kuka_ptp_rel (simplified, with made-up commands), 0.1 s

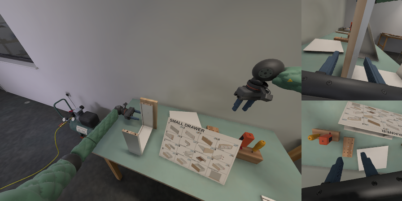R joints 113 85 -108 127 -85 93 -138, 555 -473 421, 0 0 -100, 0 100 0, 44. L joints 33 23 -34 70 125 -90 85, 782 91 127, -35 -94 0, -94 35 -6, 62. Torso joints 830. Base. Camera 149 -4 801, 78 0 -62, 0 -100 0

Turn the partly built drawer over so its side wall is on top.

L: PTP_REL {A1 -0.37, A2 -0.41, A3 -0.18, A4 0.82, A5 -0.40, A6 0.83, A7 0.36}
